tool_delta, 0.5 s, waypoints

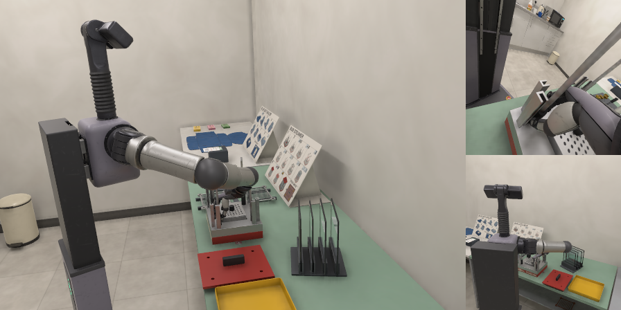R -88 632 1288, -24 95 -21, -66 0 75, 12, tips 13 27 104, 20 52 105, 5 51 104, -8 36 47. Base. Camera 1503, -2 29 96, 100 6 0

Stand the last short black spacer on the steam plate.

R519504422499501502524t500488500i500512501m500513501r500498507
